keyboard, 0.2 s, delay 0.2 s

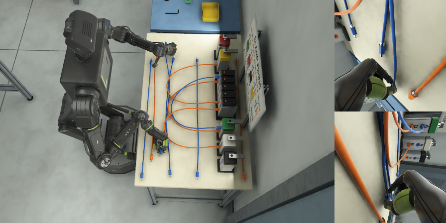R -55 1594 498, 1 62 -79, 100 -6 -3, 7, tips 15 31 124, 15 63 125, 7 43 74, -10 40 66, -21 39 59. L -27 1585 1176, -26 53 81, -87 -49 4, 0, tips 14 -36 126, 16 -55 126, 6 -44 66, -10 -42 59, -22 -41 53. Base. Camera 1607, -1 91 42, 100 1 0

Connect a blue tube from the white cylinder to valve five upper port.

R> x6 thumb 1 1 -1 index 1 -1 -1 L> f2 s1 thumb 0 9 2 index -1 -10 3 middle 0 0 3 ring 0 1 2 little 0 1 1
